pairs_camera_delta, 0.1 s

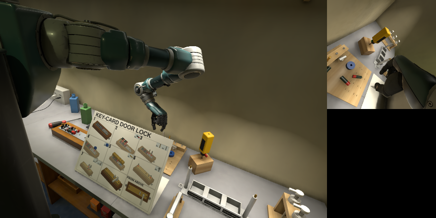R -28 101 824, -11 98 16, 90 17 -40, 15, tips 15 26 124, 15 68 125, 6 43 74, -10 40 66, -21 39 60. Base. Camera 637, 11 -90 -42

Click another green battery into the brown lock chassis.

position x=+30 y=+31 z=+0 rotation rx=-0.5 ry=-9.3 rz=-1.6 grip=+1 thumb thumb_x=+0 thumb_y=+0 thumb_z=+0 index index_x=+0 index_y=+0 index_z=+0 middle middle_x=+0 middle_y=+0 middle_z=+0 ring ring_x=+0 ring_y=+0 ring_z=+0 little little_x=+0 little_y=+0 little_z=+0 | base forward=+0 left=+0 turn_left=+0.0
